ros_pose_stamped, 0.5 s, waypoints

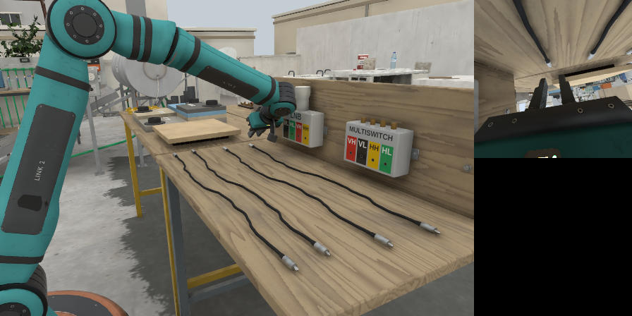R 667 507 62, -27 74 -62, -94 -35 0, 23. Camera 524 -599 317, 6 95 -30, 100 -8 -3
pose: {position: {x: 0.6666, y: 0.5071, z: 0.0620}, orientation: {x: -0.738, y: 0.513, z: 0.359, w: 0.251}}
gripper: {position: 0.0234}

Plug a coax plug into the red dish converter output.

pose: {position: {x: 0.6673, y: 0.5190, z: 0.0180}, orientation: {x: -0.732, y: 0.519, z: 0.361, w: 0.252}}
